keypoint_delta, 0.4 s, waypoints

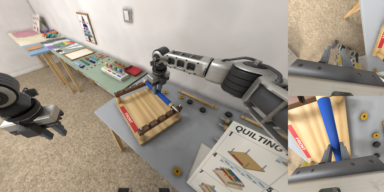R 74 394 431, 0 100 0, 84 0 54, 25. L -310 349 158, -1 100 0, 96 0 29, 32. Base. Head 0 45. Camera 524, 0 71 71, 100 0 0

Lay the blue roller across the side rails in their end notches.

R500516499522500513479500486 L500500500 B500500500
